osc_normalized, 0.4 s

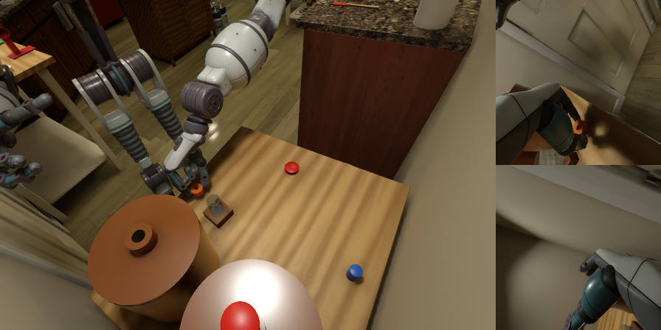R 411 -247 374, 56 80 21, 83 -54 -15, 119, tips 21 -14 152, 30 130 154, 6 130 155. L 464 -50 42, 37 -6 -93, 15 99 0, 17, tips 21 -31 153, 23 -82 155, 8 -56 79. Base. Camera 916 -162 628, -52 36 -77, 67 74 -11

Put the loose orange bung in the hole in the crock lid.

[0.000, 0.000, 0.000, 0.000, 0.000, 0.000, -1.00, 0.000, 0.000, 0.000, 0.000, 0.000, 0.000, 0.000, 0.000, 0.000, 0.000, 0.000, 0.126, 0.000, 0.000, 0.000, 0.97, 0.000, 0.000, 0.000, 0.000, 0.000, 0.000, 0.000, 0.000, 0.000, 0.000, 0.000, 0.000]
